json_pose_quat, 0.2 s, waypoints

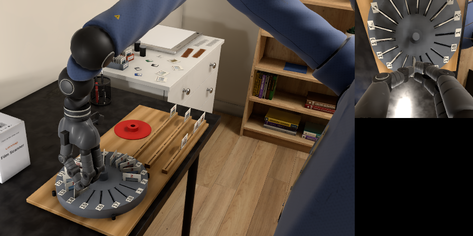R 637 263 90, -2 6 -100, -100 -1 2, 0, tips 0 -10 176, 15 10 178, -15 9 177. Camera 64 754 700, 45 -74 -50, -83 -55 7
{"arm": {"position": [0.637, 0.263, 0.090], "rotation": [0.013, -0.711, 0.702, 0.029], "gripper": 0.000, "thumb": [0.000, -0.010, 0.176], "index": [0.015, 0.010, 0.178], "middle": [-0.015, 0.009, 0.177]}}

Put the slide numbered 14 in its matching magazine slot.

{"arm": {"position": [0.637, 0.265, 0.085], "rotation": [0.000, -0.711, 0.703, 0.017], "gripper": 0.001, "thumb": [0.000, 0.000, 0.171], "index": [0.015, 0.001, 0.174], "middle": [-0.015, 0.001, 0.174]}}
